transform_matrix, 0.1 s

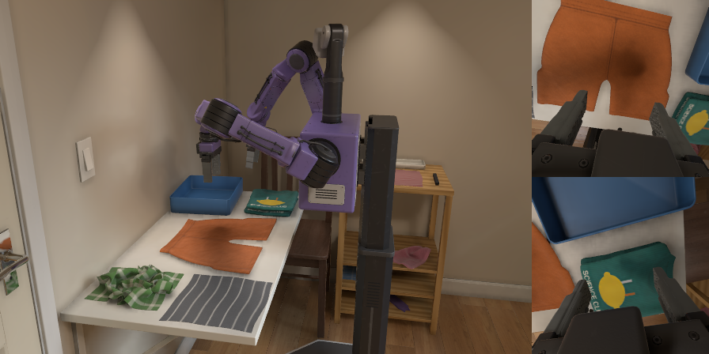R 394 -338 970, 14 0 -99, 0 -100 0, 84. L 456 -5 1015, -3 0 -100, 0 -100 0, 84. Base. Camera -61 1535 1526, 20 -93 -31, -98 -21 0
right matrix: 0.990 0.001 0.138 0.394 0.001 -1.000 0.001 -0.338 0.138 -0.001 -0.990 0.970; gripper: 0.084
left matrix: 1.000 0.001 -0.028 0.456 0.001 -1.000 -0.002 -0.005 -0.028 0.002 -1.000 1.015; gripper: 0.084
base: 0.000 0.000 0.000

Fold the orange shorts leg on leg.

right matrix: 0.980 0.000 0.197 0.433 0.000 -1.000 0.002 -0.295 0.197 -0.002 -0.980 0.959; gripper: 0.081
left matrix: 0.999 0.001 -0.051 0.433 0.001 -1.000 -0.004 0.023 -0.051 0.004 -0.999 0.995; gripper: 0.081
